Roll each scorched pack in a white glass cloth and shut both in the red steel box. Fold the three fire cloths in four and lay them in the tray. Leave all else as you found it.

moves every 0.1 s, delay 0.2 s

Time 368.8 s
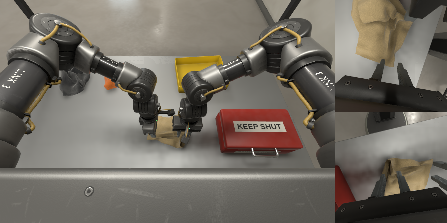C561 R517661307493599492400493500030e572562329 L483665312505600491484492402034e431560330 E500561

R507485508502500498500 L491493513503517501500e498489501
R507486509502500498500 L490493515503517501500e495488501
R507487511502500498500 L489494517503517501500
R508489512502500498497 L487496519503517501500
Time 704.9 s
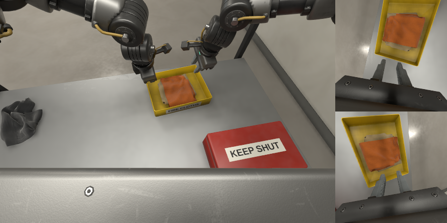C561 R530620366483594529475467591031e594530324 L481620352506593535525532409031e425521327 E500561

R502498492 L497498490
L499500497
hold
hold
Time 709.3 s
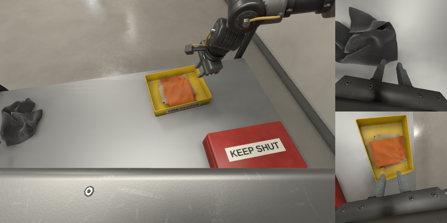C561 R532618360484595528475469592031e596528323 L324654301499600503525504403031e340551249 E500561

L499509500e501503504
hold
L501501500
hold
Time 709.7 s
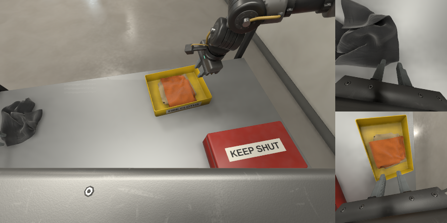C561 R532618359484595528475469592031e596528323 L322659300499600504525504403031e341553251 E500561

hold
hold
L501500499500498500500
L503501499500495500503
L506502498500491500500
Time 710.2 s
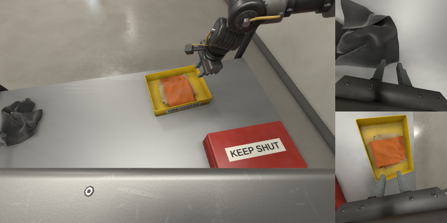C561 R532618359484595528475469592031e596528323 L322659300499600504525504403031e341553251 E500561

L508503497500488500500
L507505497500487500500
L504506498500489500500
L502508499500493499500
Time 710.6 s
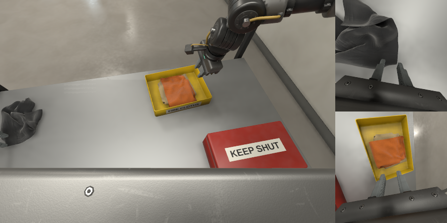C561 R532618359484595528475469592031e596528323 L325660299498600503539504408034e340553250 E500561

L501509500
L500509500
L500509501
L500508499
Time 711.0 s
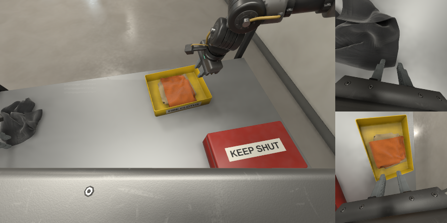C561 R532618359484595528475469592031e596528323 L325664299499600503545504411034e341554252 E500561

L500507499
L500506500
L500505500
L500503500
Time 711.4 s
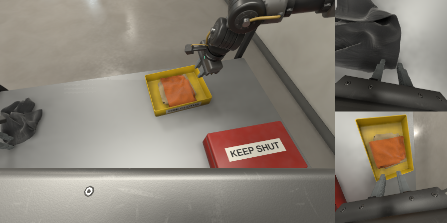C561 R532618360484595528475469592031e596528323 L325667299499600503545503411034e341555254 E500561

L500502500
hold
hold
L500502501500500500496
L500502502500500500492
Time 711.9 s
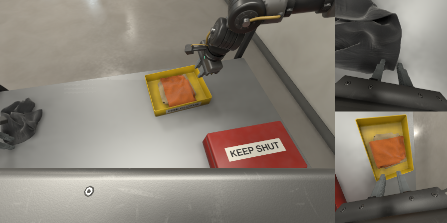C561 R532618360484595528475469592031e596528323 L325667299498600504545504411034e341555254 E500561

L499502502
L499502501499500500496
L499502502
L499502502500500500496
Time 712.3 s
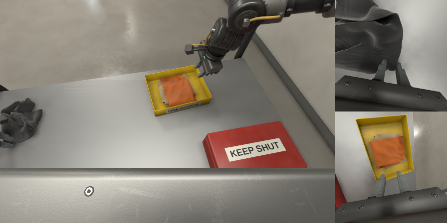C561 R532618360484595528475469592031e596528323 L325667300498600504545504411022e341555255 E500561

L499502502
L499502501500500500496
L499502502
L499502502499500499493
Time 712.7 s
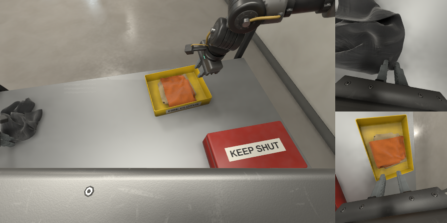C561 R532618360484595528475469592031e596528323 L324667301498600504545505411014e341555255 E500561

L498502503500500499493
L498502503
L498502503
hold
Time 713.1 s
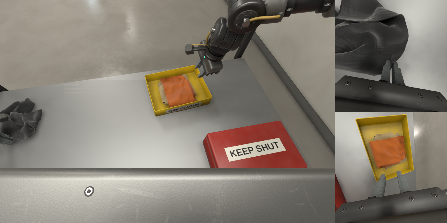C561 R532618360484595528475469592031e596528323 L324667302498600504545504411007e341556256 E500561

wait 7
L500501500
hold
L500500500
L500498500
L500497500
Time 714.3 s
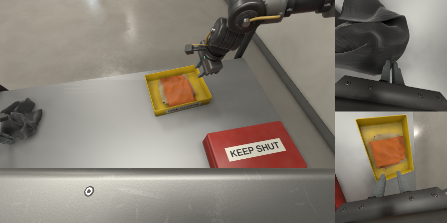C561 R532618360484595528475469592031e596528323 L324667302498600504545504411007e342556257 E500561

L501495500
L501492500
L500490500
L500491499
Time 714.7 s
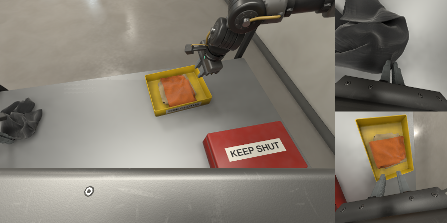C561 R532618359484595528475469592031e596528323 L324666302498600504545504411007e342555256 E500561

L500494500
L500497500
hold
hold
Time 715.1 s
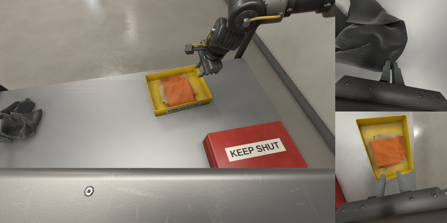C561 R532618360484595528475469592031e596528323 L324663302498600504545504411007e341554254 E500561

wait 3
L500496501
L500491503
L501483505501500499500
L502477506502500498500
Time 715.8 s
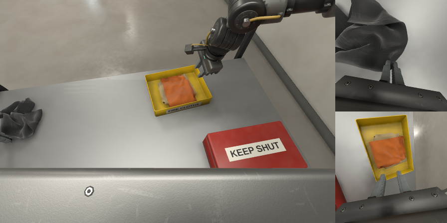C561 R532618359484595528475469592031e596528323 L324661303498600504545504411007e341554254 E500561

L503471508502500498500
L505469509502500498500
L506468509502500498500
L507467509502500498500
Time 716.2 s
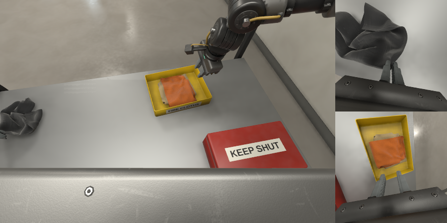C561 R532618360484595528475469592031e596528323 L325651306501600506545505411007e340551250 E500561

L508465510503500498500
L509464510503500498500
L511462510504500498500
L514460511505500498500
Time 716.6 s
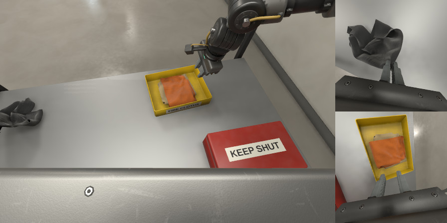C561 R532618359484595528475469592031e596528323 L328637309503599510545508411007e340550246 E500561

L516458511506499498500
L518459511505499498500
L514470508504499498500
L508484505
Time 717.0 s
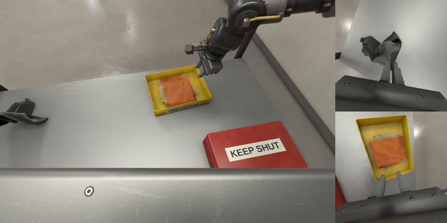C561 R532618360484595528475469592031e596528323 L334621314506598518546513412007e340548243 E500561

L504492502
L503494503501500499500
L504494502
L504493502
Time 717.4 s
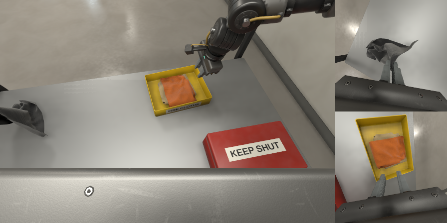C561 R532618359484595528475469592031e596528323 L336616315507598520547514413007e340548242 E500561

L504492502501500500500
L504493502
L504493501501500500500e500498499
L504493502501500499500e500498499
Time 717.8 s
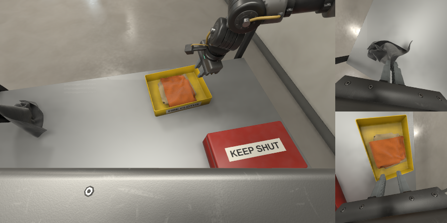C561 R532618359484595528475469592031e596528323 L338613316507598521547515413007e339547242 E500561

L504493502e500499498
L504493501501500500500
L506490502501500500500
L509484504502500499500e500496495
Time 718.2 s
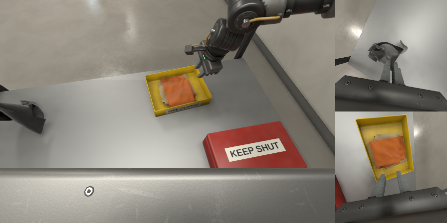C561 R532618360484595528475469592031e596529323 L339611317508597522547516413007e340547242 E500561

L513478506503500499500
Re500502499 L515476505503499499500e500493494
L518469508504499499500
Re502505498 L522464508504498499500e503472496
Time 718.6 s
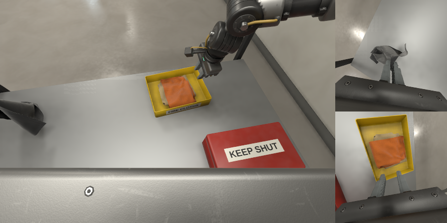C561 R532621360484595528475469592031e596531323 L343607318509596526547519414007e340546241 E500561

L527456511505498500500e505459497
Re500503497 L532455511505498500500e508449496
L540439516506498501500e513429498
L549434520507499501500e516420501
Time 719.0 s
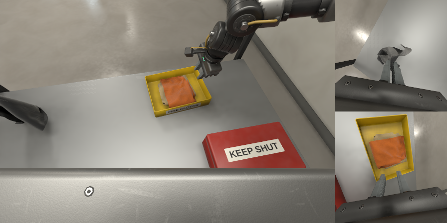C561 R532619359484595528475469592031e597530323 L347600319509595529550521416007e339541240 E500561

L554442520506500501500e517432506
L545458515505500500500e512460505
L528474509505498500500e507482501
L521478507504497500500
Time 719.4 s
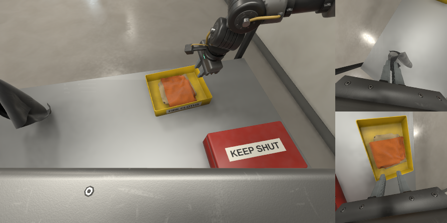C561 R531618360484595528475469592031e595528323 L363577325506593537552529420007e344515239 E500561

L521481505504496500500
L524480504504496500500
R502500500 L527480505504496501500
L527481505503496501500
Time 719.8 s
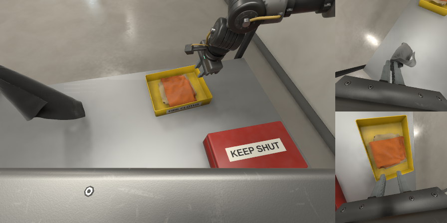C561 R532618360484595528475469592031e597528323 L373569327504590542556533424007e349507240 E500561

L525485505503496501500
L521488503503496501500
L516492502502497501500
L510494501501498500500
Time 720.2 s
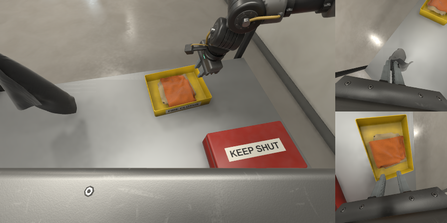C561 R532618360484595528475469592031e596528323 L382563329499589546560538429007e353498242 E500561

L506497501
hold
hold
hold
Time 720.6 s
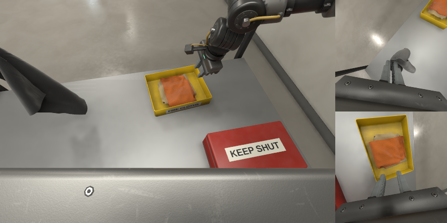C561 R532618360484595528475469592031e596528323 L385561329498588547561538431007e355496243 E500561

hold
hold
hold
hold
